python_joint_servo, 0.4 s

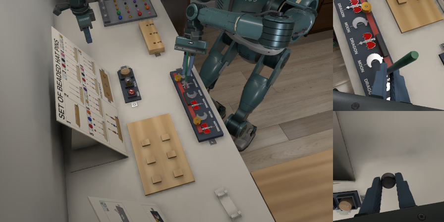R joints 110 46 -106 60 -77 95 -143, 564 -390 118, 1 0 -100, -41 -91 0, 24. L joints 113 11 -102 112 -100 95 -54, 431 28 102, 52 26 -81, 46 -89 1, 7. Torso joints 248. Base. Camera 1025 535 843, -43 -45 -78, -70 72 -3
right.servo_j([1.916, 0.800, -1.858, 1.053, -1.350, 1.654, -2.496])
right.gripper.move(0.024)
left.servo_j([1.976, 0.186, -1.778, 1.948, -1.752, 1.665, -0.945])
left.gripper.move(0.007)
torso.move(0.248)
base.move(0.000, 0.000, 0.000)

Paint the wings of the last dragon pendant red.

right.servo_j([1.916, 0.799, -1.858, 1.050, -1.350, 1.654, -2.498])
right.gripper.move(0.017)
left.servo_j([1.971, 0.160, -1.778, 1.920, -1.753, 1.665, -0.948])
left.gripper.move(0.000)
